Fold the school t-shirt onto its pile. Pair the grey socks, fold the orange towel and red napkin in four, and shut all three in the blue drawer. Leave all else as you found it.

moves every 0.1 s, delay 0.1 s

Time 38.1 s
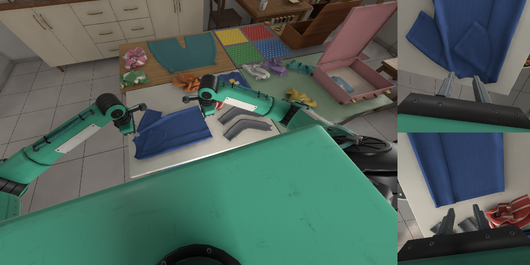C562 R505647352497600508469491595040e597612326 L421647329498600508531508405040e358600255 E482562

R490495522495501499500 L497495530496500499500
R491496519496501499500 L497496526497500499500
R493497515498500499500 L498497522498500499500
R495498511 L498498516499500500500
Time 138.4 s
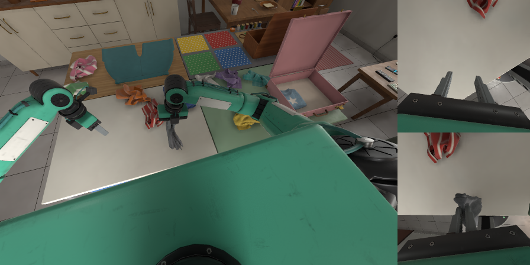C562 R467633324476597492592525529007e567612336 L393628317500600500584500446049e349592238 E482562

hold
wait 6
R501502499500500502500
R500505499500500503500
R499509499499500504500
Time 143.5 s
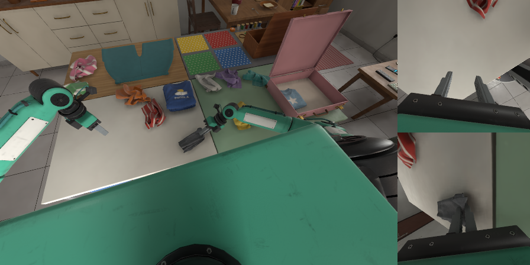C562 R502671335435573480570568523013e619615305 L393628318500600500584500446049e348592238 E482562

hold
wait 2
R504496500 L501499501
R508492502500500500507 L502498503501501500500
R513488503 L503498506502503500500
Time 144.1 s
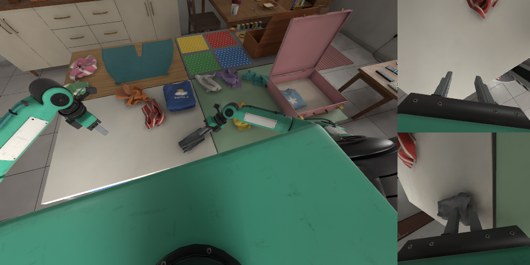C562 R503670336435573480570568523020e621613305 L393628318500600500584500446049e349592239 E482562

R515483504500500499505 L504499509502504501500
R513477504501500498500 L507499517503507502500
R509472504502500497500 L510500526504511502497
R504472504504498495500 L512501531504513502500
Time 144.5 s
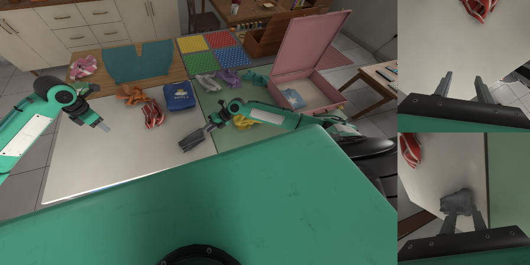C562 R508663337436574480571567523032e624609305 L394628323499600503580503440049e350593243 E482562

R501476505507497493500 L513501533504514502500
R499479506508496492500 L514501533504514503500
R499481506509496492503 L514501532505514503500
R498483506509495492500 L515502532505514503500
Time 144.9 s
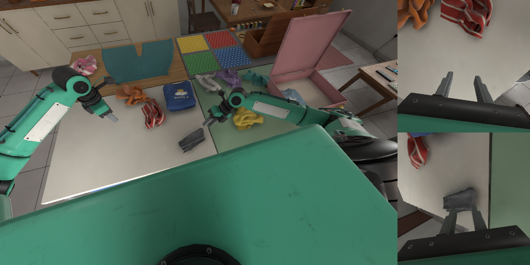C562 R509653340445582485576557531032e624604310 L400629338497600509566509425046e355595255 E482562

R497484506508495491500 L515502532504514503500
R497486508508495492500 L516502532504513503500
R497487508508495492500 L516503532504512504497
R496487507507496492500 L516503531504512504500
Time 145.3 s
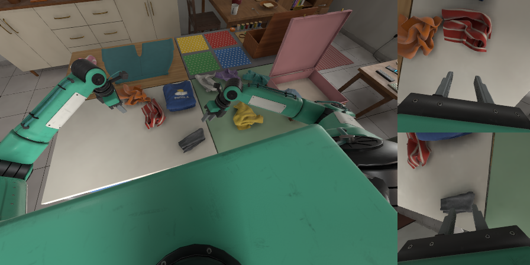C562 R508646343456590493579542544035e620603316 L407630352495599516548516414046e362595266 E482562

R494488508507496493503 L517503531504512503500
R493489509506495493500 L516504531504511503500
R492489510506495493500 L517505530503511504500
R490489510506495493500 L517505530504511504500
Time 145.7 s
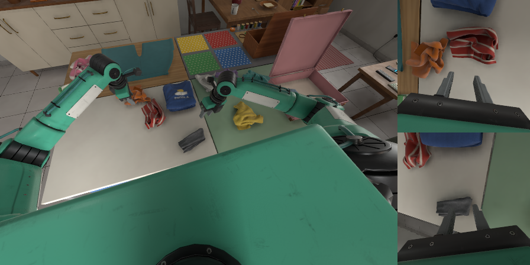C562 R505640348468595500580527554038e610602325 L415632369493597522528523407043e372594279 E482562

R490489510506495492500 L517506530504511504500
R489489510506495493500 L517506530503510504500
R487491511505495493500 L518506530503510504497
R486492511505495493500 L519507529503510504497
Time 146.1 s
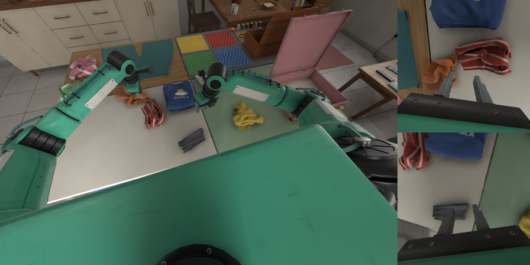C562 R500636353478597507577513562038e600601332 L422635382491596527511528405043e381593289 E482562

R486492512505495493500 L518507529503509504500
R485493512505494493500 L518507528503509504500
R484494512504494493503 L519507527503508504500
R486496511504496494500 L517507524503507503500
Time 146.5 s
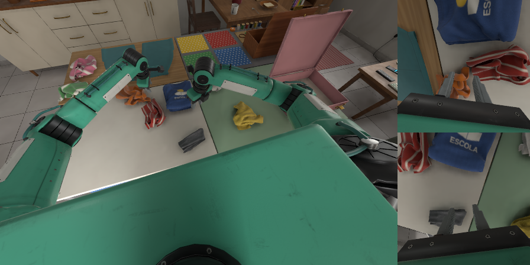C562 R494633359488599512572500569038e588598339 L430639396489594532495532405040e393591297 E482562

R488497509503497496500 L513505519502506502500
R491498507502497497500 L509504513502504502500
R493498504502497498500 L507502508502503502500
R496499501501499499500 L504501504
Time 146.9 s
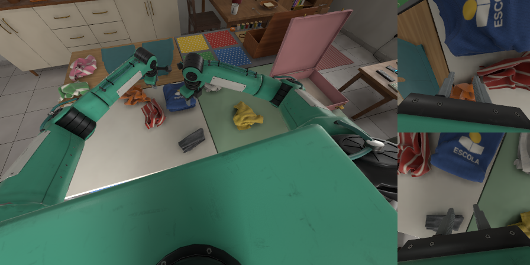C562 R489633363494599515568493573041e582597341 L436642404488593535486534407040e400590301 E482562

hold
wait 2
R500499499
hold
L498499498
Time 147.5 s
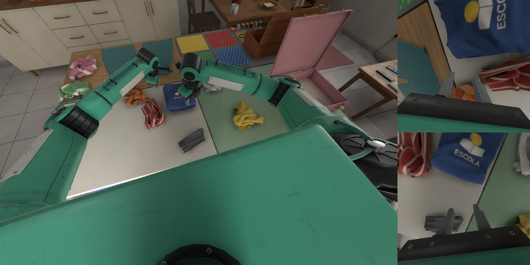C562 R488633363494599516568492573041e582597341 L436642405488593536485534407040e401590301 E482562

hold
hold
hold
B501502500
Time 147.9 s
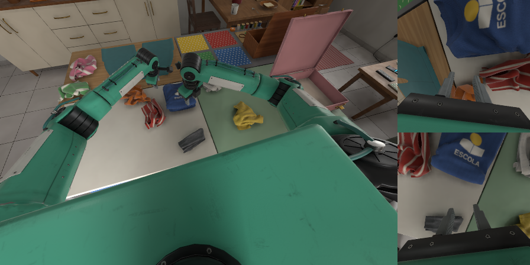C562 R488633363494599516568492573041e582597341 L436642405488593536485534407040e401591301 E482562

B506510500
B514522500
B521533500
B526542500
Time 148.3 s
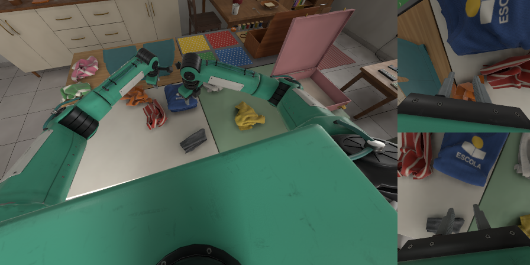C562 R487633364494599516568493573041e576597343 L435642405488592536485534407040e396591302 E482562

B529548499
B531550499
L502497498500500500500 B531549500
B529546500
